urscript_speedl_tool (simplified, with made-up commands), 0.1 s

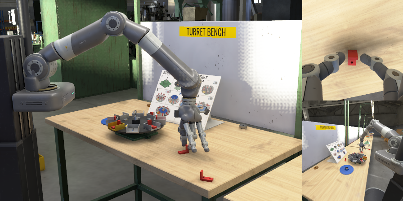R 142 548 1484, -5 100 -6, 35 -3 -94, 30, tips 0 -28 176, 30 119 162, 0 26 177, -30 125 157. Base. Camera 1450, -1 23 97, 100 3 0

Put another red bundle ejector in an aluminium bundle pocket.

speedl(in_tool([0.000, 0.000, 0.000, 0.00, 0.00, 0.00]), a=5)
rq_move(208)
set_thumb([0.000, 0.030, 0.000])
set_index([0.000, 0.000, 0.000])
set_middle([0.000, -0.014, 0.009])
set_ring([0.000, 0.000, 0.000])
set_base([0.000, 0.000, 0.00])
